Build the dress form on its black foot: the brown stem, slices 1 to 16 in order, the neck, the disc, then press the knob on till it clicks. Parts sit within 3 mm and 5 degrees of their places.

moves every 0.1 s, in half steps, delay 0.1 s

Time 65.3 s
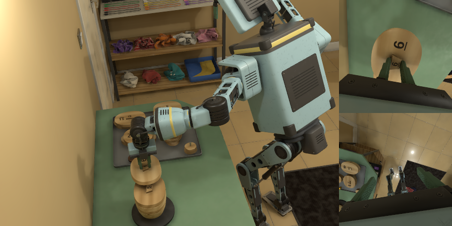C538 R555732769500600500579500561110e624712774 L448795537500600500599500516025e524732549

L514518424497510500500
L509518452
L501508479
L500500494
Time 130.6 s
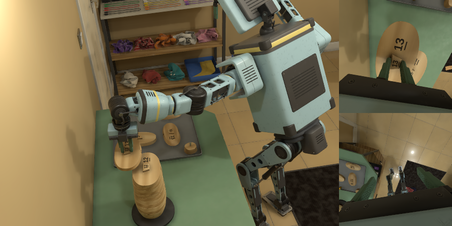C538 R555732769500600500579500561110e624712774 L434764531500600501600499506025e503727562

L500500494
L499498501500500500500
hold
hold
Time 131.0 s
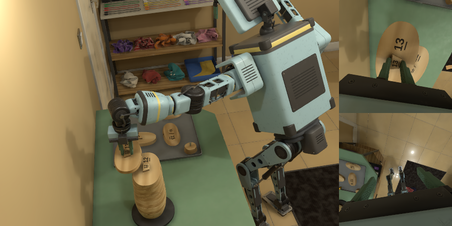C538 R555732769500600500579500561110e624712774 L434764529500600500600500506025e501727564

L500500500
R500498500 L500502500
R501490499e501492499 Le506498494
R501482499e501482496 Le509492489
R501474499501500501500e503474494 Le511488486
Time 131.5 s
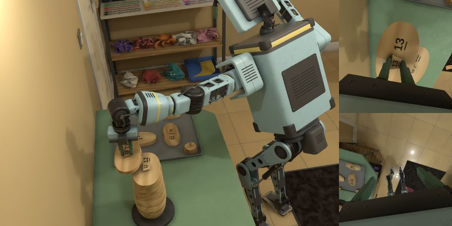C538 R555731769500600500579500561110e624711774 L434764529500600500600500506025e501727564

R500470500e503470492 Le510486484
R500464500e501464490 Le511482483
R501462499e503460489 Le513478482
R501460499e503458486 Le513476482
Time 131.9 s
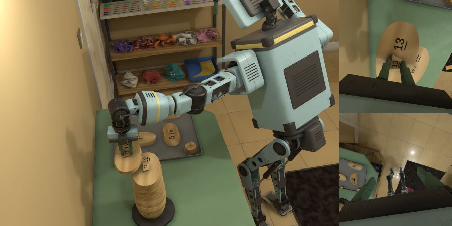C538 R555724768500600500579500561110e624704772 L434764529500600500600500506025e503724560

R501458499e503456483 L501500501e513476482
R500462500e500460483 Le510478482
R500464500501500501500e501462482 Le509478483
R499468501e501466482 Le507478484
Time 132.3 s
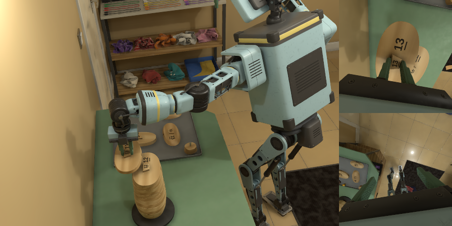C538 R555715768500600500579500561110e624695768 L434764529500600500600500506025e506719556

R500478503e499474482 Le506484489
R499486504499500499500e496482484 Le504488490
R497494503e494490489 L500496503
R497502503499500499500
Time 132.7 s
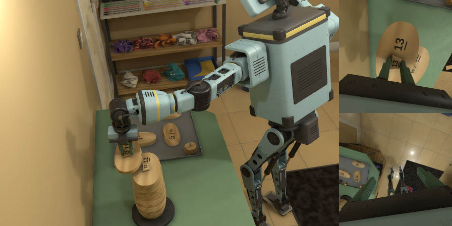C538 R555709768500600500579500561110e625689765 L434764529500600500600500506025e507715553

R500502503 L500498500
hold
hold
hold
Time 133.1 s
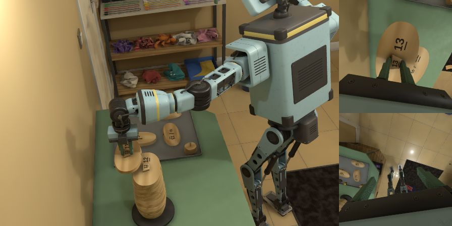C538 R555710769500600499579500561110e624689764 L434764529501600500600499506025e507715553

L523502486
L545506475
L564508465
L568510463500502500500
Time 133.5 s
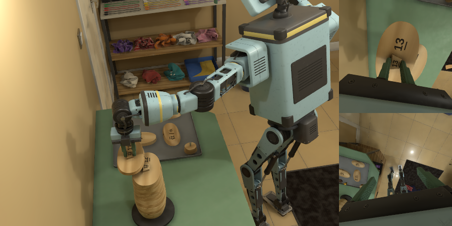C538 R554710769500600499579500561110e624689764 L439765527500600500600500506025e512714549

L561510468
L547506476
L527502487
R500500500
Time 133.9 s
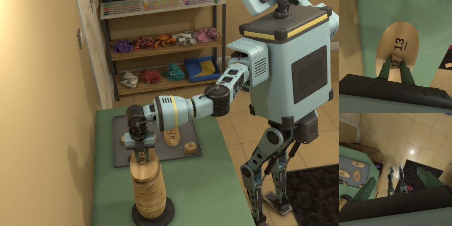C538 R555710769500600500579500561110e624689764 L451767520500600499600500505025e525714542

L500500500
hold
L500500500
L500504500
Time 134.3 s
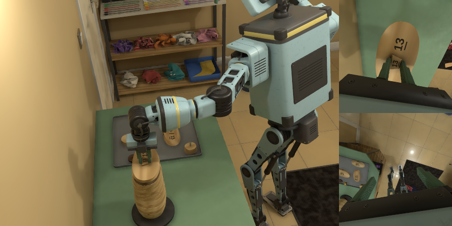C538 R555710769500600500579500561110e624689764 L452767519500600500600500505025e526714542

L499510501
L497512500
L499514499
L500514500
